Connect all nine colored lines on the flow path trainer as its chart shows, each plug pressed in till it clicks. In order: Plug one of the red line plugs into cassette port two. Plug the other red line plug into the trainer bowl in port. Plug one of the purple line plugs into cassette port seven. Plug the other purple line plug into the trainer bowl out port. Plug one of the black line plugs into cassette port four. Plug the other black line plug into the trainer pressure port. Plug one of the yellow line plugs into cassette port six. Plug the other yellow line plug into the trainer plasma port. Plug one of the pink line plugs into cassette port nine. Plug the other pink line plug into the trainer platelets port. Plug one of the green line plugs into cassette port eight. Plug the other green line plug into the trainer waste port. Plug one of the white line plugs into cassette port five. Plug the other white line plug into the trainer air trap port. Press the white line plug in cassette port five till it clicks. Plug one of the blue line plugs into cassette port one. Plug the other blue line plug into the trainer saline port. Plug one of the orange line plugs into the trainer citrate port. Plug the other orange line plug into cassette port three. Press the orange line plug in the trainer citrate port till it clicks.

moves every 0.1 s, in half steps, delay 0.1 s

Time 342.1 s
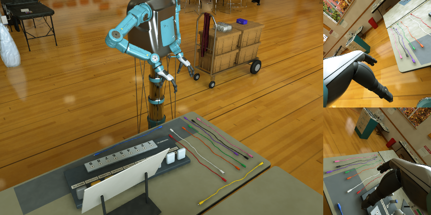C532 R513727669500600500586500450096t515488623i521606624m504606625e428643676 L547739752500600500414500550096t515512623i521394624m504394625e532696838

hold
Lm500502500
Li498500500m500519499
Li496500500m500544485
Li495500500m501554462
Lm502539457
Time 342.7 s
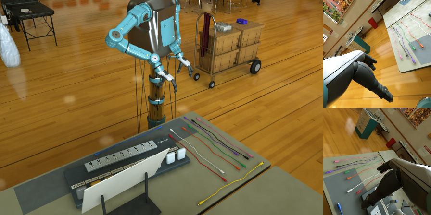C532 R513727669500600500586500450096t515488623i521606624m504606625e428643676 L547739752500600500414500550085t515512623i518395624m504429616e532696838

Li498500500m502516470
Lm501504488
Lm500501494
Lm500500495
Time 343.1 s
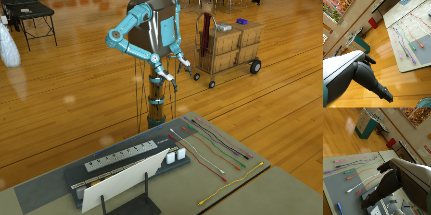C532 R513727669500600500586500450096t515488623i521606624m504606625e428643676 L547739752500600500414500550072t515512623i516395624m506456578e532696838

Rm500498500 Lm500500497
Ri498500500m500481499
Ri496500500m500456485
Ri495500500m501446462
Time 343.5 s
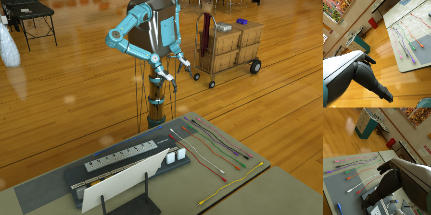C532 R513727669500600500586500450096t515488623i521606624m504600625e428643676 L547739752500600500414500550072t515512623i515394624m506456575e532696838

Rm502461457
Ri498500500m502484470
Rm501496488
Rm500499493
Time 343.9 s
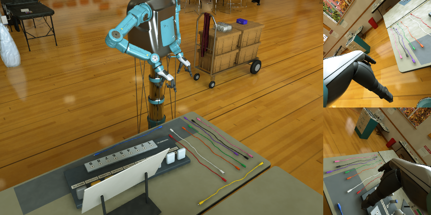C532 R513727669500600500586500450072t515488623i516605624m506544580e428643676 L547739752500600500414500550072t515512623i515394624m506456575e532696838

Ri500499500
R504494500t500506501i500494501 L506496500t500494501i500505501
R508482497500496498500t500511501i500489501 L516490499500502498500t500489501i500511501
R518462495498492494500t500512501i500486498 L534476498498504498500t500488501i500512501
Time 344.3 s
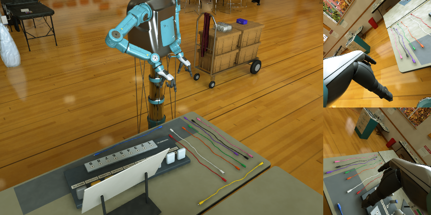C532 R513726669500600500587500450066t515492624i516601625m506544575e428643676 L548738752500600500414500551066t515508624i516398625m506456575e532696838

R528440492497490490500t500511499i499486492 L556464496496506496500t500490499i500512495
R537422487497486488500t500511493i500487484 L573452505496506494500t500490493i500513487
R545408487495484486500t500513485i501489486 L579442517496508494500t500488485i500513483
R549400485495482484500t500510484i501490491 L580436533494510494500t501489484i501510488
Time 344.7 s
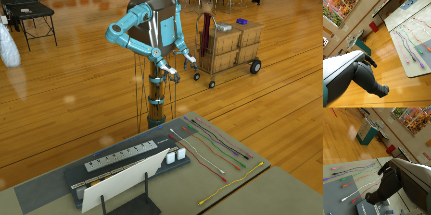C532 R520712667508600498590492458039t516508620i515580613m506544575e429634673 L560730752503600497416504554041t516493620i516418616m506456575e538696839

R549396485495482484500t500508489i501490497 L578434549494510494500t501491489i501510495e562482556
R549396487495482484500t501511495i501495499 L572436559494510494500t501488495i501509499e561478566
R549398487495482484500t501508499i500498500 L572436561493510492500i501505500e557472568
R549398485495482484500t501504499i501494499m500500499 L574436557493510492500t500496499i500503500
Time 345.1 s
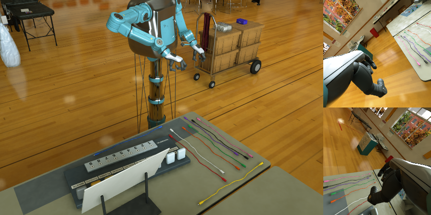C532 R529693664518598496593482469023t516519607i517570607m506544574e433617670 L575717761507600493420510559023t517481607i517429608m506456575e551692850

R549398483495482484500t500498500i500498501m501500500 L578436553496510494500i500501500
R549402483497482484500t501500500 L581436547496510494500t500501500
R547404485497482484500t500501499i500498499 L583436544494510494500
R541416487495484486500t501510497i502490496m500500497 L579434547493510492500t500497499i501505498m500500499
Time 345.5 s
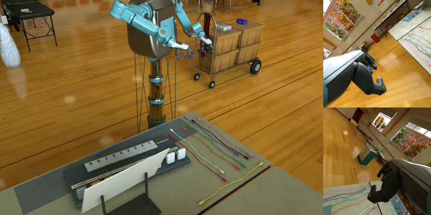C532 R541669660531595496594469484018t517523607i517568608m507543574e440599671 L593702773511599487426517565018t517477606i517432608m506456575e562684863

R531434490495488488500t500502500i500501500m499500500 L574432553493510492500t500498500i500501500m500500499
R520458493t500500501 L570430557493510492500t500497499i500503499
R508482497500498496500 L566430562493510492500t500499501i499498501m500500501
L563428564494510494500
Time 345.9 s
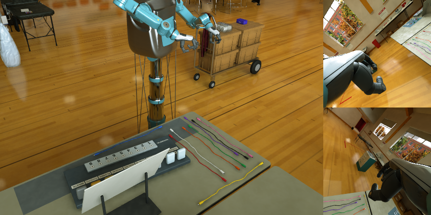C532 R547657659537593496592463491014t517526606i517567607m506543574e446587674 L609688784515597482432524570014t517474606i518434607m506456574e570672876

L561428566494510494500t500501501
L561428564493510492500i500499500e505408570
L563428564491512493500e500408560
R500500500 L562428560491512493500e495416550
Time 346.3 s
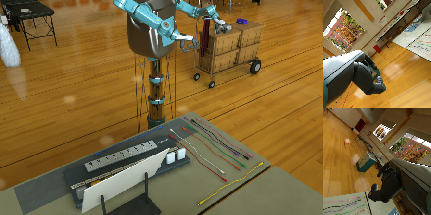C532 R547657659538593496592462491015t517526606i517568608m506543574e446587674 L620674796518596477438530573015t517474607i517432608m506456575e573655891

L560432554494510494500
L551444543496508494500
R500500498 L540458531496506496500
L523476518
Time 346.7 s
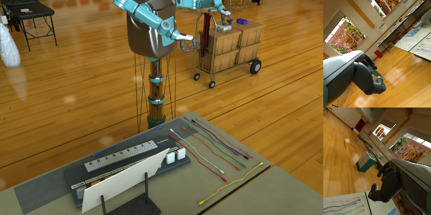C532 R547657659538593496592462491015t517526606i517568608m506543574e446587674 L634659808521593470446536576015t517474607i517432608m506456575e572640899

L509490507498500498500
L500500502
L498502500500500500500
hold
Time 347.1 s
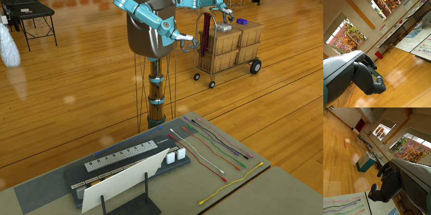C532 R547657659538593496592462491015t517526606i517568608m506543574e446587674 L636657810522593469447538576015t517474607i517432608m506456575e572638900

hold
B501498497
B503491490
B506482480
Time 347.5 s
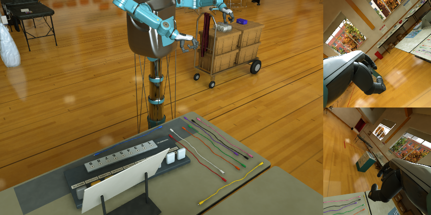C532 R546657658538593496592462491015t517526606i517568608m506543574e445587674 L636657809521593469448538576015t517474607i517432608m506456575e572638900

B510473470
B513465461
B514457453
B516450445
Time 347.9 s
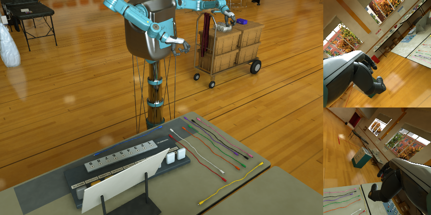C532 R530657640537593492591462482015t517526606i517568608m506543574e433587667 L634657781518593467456538581015t517474607i517432608m506456575e578638881

B517445439
B519441434
B519437431
B520435428
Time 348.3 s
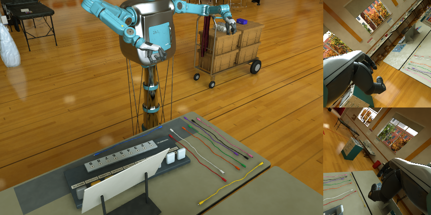C532 R499657614535593486587462467015t517526606i517568608m506543574e405587655 L624657736512593464469538587015t517474607i517432608m506456575e586638840

B520434427
B520435428
B519437430
B518440433
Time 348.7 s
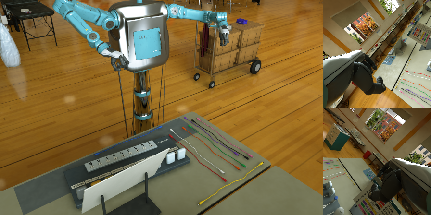C532 R445657584531593478576462447015t517526606i517568608m506543574e368587649 L596657672503593463492537592015t517474607i517432608m506456575e586638788

B517444438
B516450445
B515457452
L504500504 B512464459
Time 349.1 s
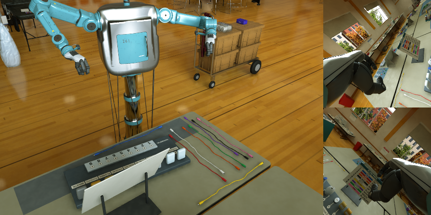C532 R400657572527593473565462434015t517526606i517568608m506543574e336587649 L565657631497593463509537592015t517474607i517432608m506456575e576638745

B510472468
B507481478
B504489488
hold
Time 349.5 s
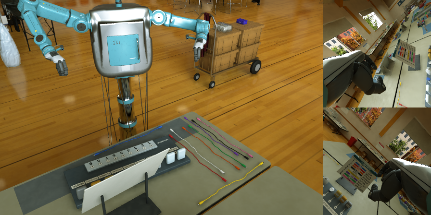C532 R379657569524593471559462428015t517526606i517568608m506543574e320587652 L548657613494593463517537591015t517474607i517432608m506456575e568638723

hold
hold
hold
hold
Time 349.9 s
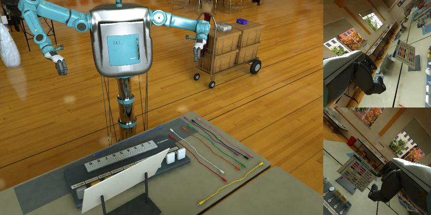C532 R380657570524593471559462428015t517526606i517568608m506543574e319587653 L549657614493593463517538591015t517474607i517432608m506456575e568638722

hold
R500504500 L500504500
R502510502e500510500 L502512502e500510500
R502520500e502520500 L502520500e500520500
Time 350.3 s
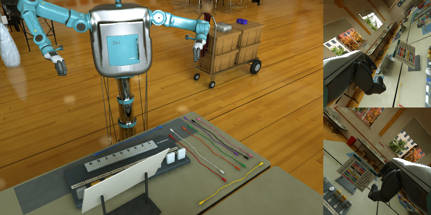C532 R379657570524593471559462428015t517526606i517568608m506543574e318587652 L549657613493593463517538591015t517474607i517432608m506456575e568638722

R500528500e502528500 L500528500e500530500
R498534498e500534500 L498534500e500536500
R498542500e498542500 L498542500e500540500
R500550500e496552498 L500550500e500542500
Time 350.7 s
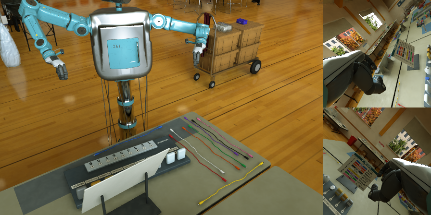C532 R379664570524593471559462428015t517526606i517568608m506543574e318593652 L548664613493593463517538591015t517474607i517432608m506456575e568644722

R502552500e496552498 L502552500e500544502
R500548500e498548498 L500550500e500544500
R500544500e498544500 L500544500e500542500
R500542500e500542500 L500540500e500540500
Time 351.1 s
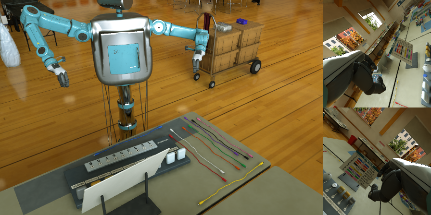C532 R379675570524593471559462428015t517526606i517568608m506543574e318603652 L549675613493593463517538591015t517474607i517432608m506456575e568653722

R500542500e500542500 L500542500e500540500
R500544500e500544500 L500544500e500540500
R500544500e498546500 L500546500e500542500
R500542500e500542500 L500542500e500540500
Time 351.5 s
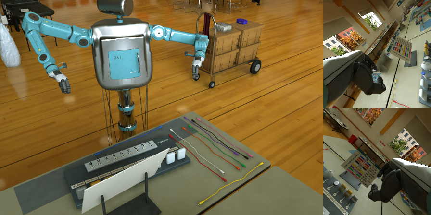C532 R379684570524593471559462428015t517526606i517568608m506543574e317613652 L549684613493593463517538591015t517474607i517432608m506456575e568661722

R500540500e502540500 L500540500e502538500
R500542500e502542500 L500542500e502540500
R500546500e500546498 L500546500e502544500
R500544500e500544498 L500544500e500542498
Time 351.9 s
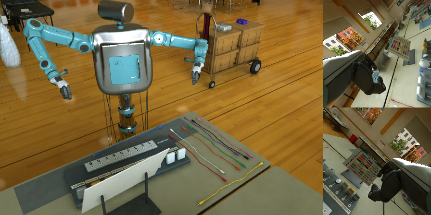C532 R379692570524593471559462428015t517526606i517568608m506543574e317622652 L549692613493593463517538591015t517474607i517432608m506456575e568670723

R500542500e500542498 L500542500e502540498
R500544500e500544498 L500542500e502540500
R500546500e500546498 L500546500e502542500
R500546500e500546498 L500546500e502542500
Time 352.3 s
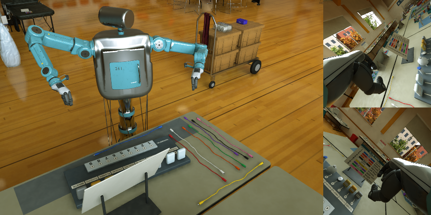C532 R379701570524593471559462428015t517526606i517568608m506543574e317631652 L549701613493593463517538591015t517474607i517432608m506456575e568679723

R502544500e500546498 L500546500e502544498
R500548500e498548498 L500548500e500546498
R500546500e498546498 L500546500e500546498
R500542500e500542498 L500542500e500544498
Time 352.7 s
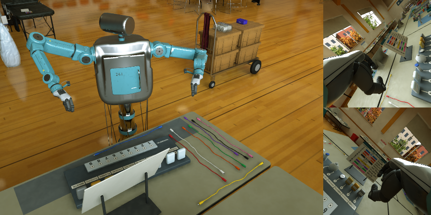C532 R379711570524593471559462428015t517526606i517568608m506543574e317641652 L549711613493593463517538591015t517474607i517432608m506456575e568688723

R500540500e502538500 L500540500e500544498
R500544500e502540498 L500544500e500550496
R500544500e500542498 L500544500e500556496
R500544500e498544498 L500544500e498558496
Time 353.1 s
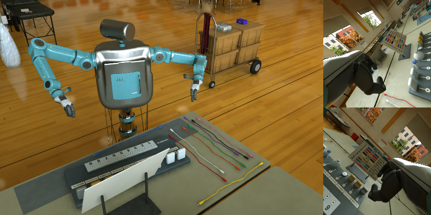C532 R379721570524593471559462428015t517526606i517568608m506543574e317650651 L549721613493593463517538591015t517474607i517432608m506456575e568698722

R500540500e500542500 L500540500e498556496
R500538500e502536500 L500538500e498556494
R500532500e506528502 L500532500e500552494
R500524500e504522502 L500524500e500542494
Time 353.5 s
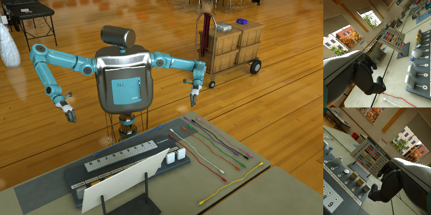C532 R379730570524593471559462428015t517526606i517568608m506543574e317659651 L549729613493593463517538591015t517474607i517432608m506456575e568710722

R500514500e500518502 L500514502e498530496
Re498510502 L500504502e498516498
R500502502 Le500504500
hold
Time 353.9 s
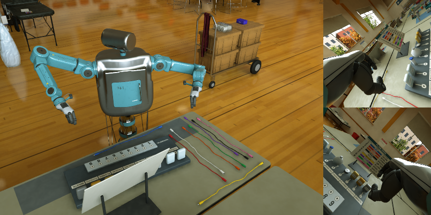C532 R379732569524593471559462428015t517526606i517568608m506543574e317662652 L549732613493593463517538591015t517474607i517432608m506456575e568717721

hold
hold
R500500498
R500498494498502500500
R501496486494504500500
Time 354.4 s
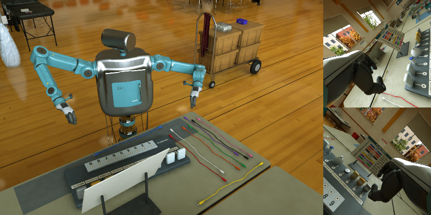C532 R379732569524593471559462428015t517526606i517568608m506543574e317662652 L549732613493593463517538591015t517474607i517432608m506456575e568717721

R503492480492508499500
R502486474490510499500e472562500
R500484472490510501500e468578502
R498484478494510502500e470592502
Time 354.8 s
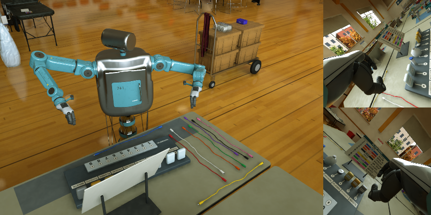C532 R380729565522590464554457428015t517526606i517568608m506543574e314670652 L549732613493593463517538591015t517474607i517432608m506456575e568717721

R497488486498510502500e476600502
R496490496502506502500e482608501
R496492506506500500500e488610503
R497494514508494499500e498602502
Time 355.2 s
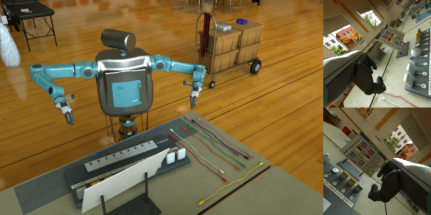C532 R379727562519591462551458425015t517526606i517568608m506543574e309690652 L549732613493593463517538591015t517474607i517432608m506456575e568717721

R500500522508490499500e504592504
R502500524506486500500e510578501
R502502522506488500500e510560501
R501500516504490500500e508538499
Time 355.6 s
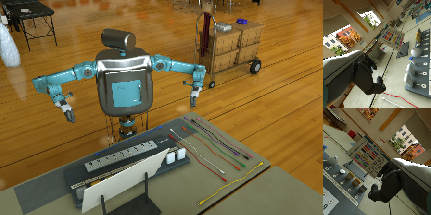C532 R379726567523592469556461427015t517526606i517568608m506543574e309710653 L549732613493593463517538591015t517474607i517432608m506456575e568717721

R501500510e504518500
Re502506500
hold
hold
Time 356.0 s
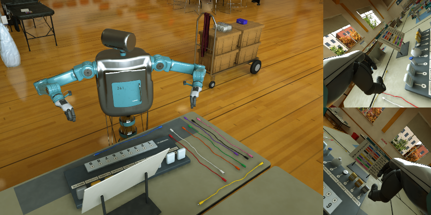C532 R379726569524593471559462428015t517526606i517568608m506543574e310715653 L549732613493593463517538591015t517474607i517432608m506456575e568717721

hold
R500494500 L507500508
R500484500 L515498521
R502472500 L531494542
R502466500 L544492559
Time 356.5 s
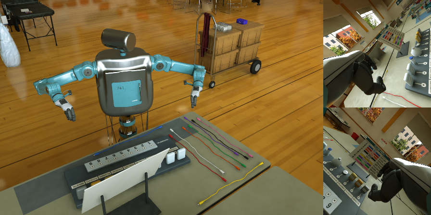C532 R379725569524593471559462428015t517526606i517568608m506543574e310714652 L550732615493593463517538591015t517474607i517432608m506456575e567719722

R500470500 L555492572500496500500
R500478500502498500500 L559492578500490502500
L555492572502482504500
R500496500 L549492565502476506500
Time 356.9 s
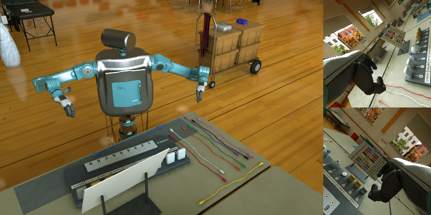C532 R379719569524593471559463428015t517526606i517568608m506543574e310708651 L561730630494592462514539591015t517474607i517432608m506456575e560731730

L542494557501468508500
L540494553501462508500
L538492552501462508500
R500500500 L538494552501462508500
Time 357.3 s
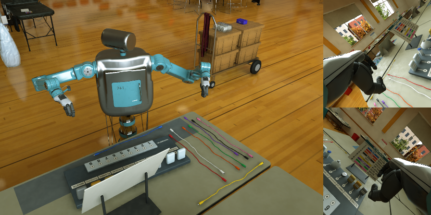C532 R379718569524593472559463429015t517526606i517568608m506543574e310708651 L569728641496592461495539592015t517474607i517432608m506456575e553738736

L538494552501460510500
L537494550501460508500
L537494550501462508500
L537494550499462508500
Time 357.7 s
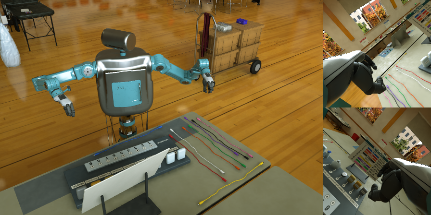C532 R379718569524593472559463429015t517526606i517568608m506543574e310708651 L578727653503592460463538585015t517474607i517432608m506456575e548741741

L538494552499462508500
L538494552501462510500
L537494550501462510500
L537494550501462508500
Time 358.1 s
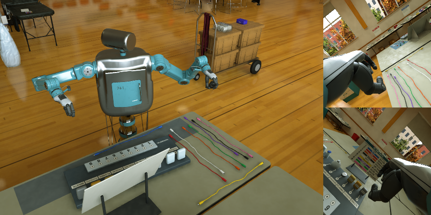C532 R379718569524593472559463429015t517526606i517568608m506543574e310708651 L586726664507592461439535571015t517474607i517432608m506456575e545743743

L537494550501462508500
L537492550499460508500
L537492550499460508500
L537494550501462508500
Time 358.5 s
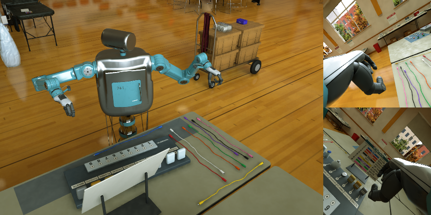C532 R379718569524593472559463429015t517526606i517568608m506543574e310708651 L594724675512592463419531551015t517474607i517432608m506456575e544742745

L537494550501462508500
L538494552501462508500
L537494550501462510500
L537492550501460510500
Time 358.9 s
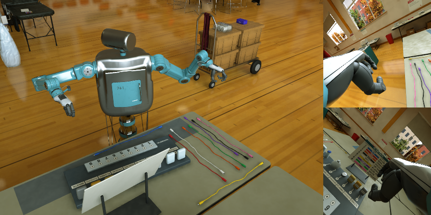C532 R379718569524593472559463429015t517526606i517568608m506543574e310708651 L602723686516593467407525526015t517474607i517432608m506456575e545741745

L537492550501460508500
L537492550501462508500e513480507
L539494549499462508500
L539494549501462508500
